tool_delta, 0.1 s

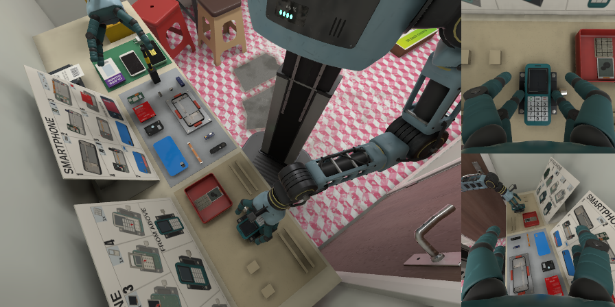R -282 400 482, 33 52 -79, -93 5 -36, 112, tips 19 -66 131, 19 66 131, -19 66 131, -19 -66 131. L 47 684 103, -41 87 -27, -55 0 83, 81, tips 19 49 131, 19 -49 131, -19 -32 136, -19 32 136. Base. Camera 736, -2 90 43, 100 3 0

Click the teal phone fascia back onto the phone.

R501503502500500500500 L502500501500501500501t500500500i500500500m500478496r500524496 B500500500
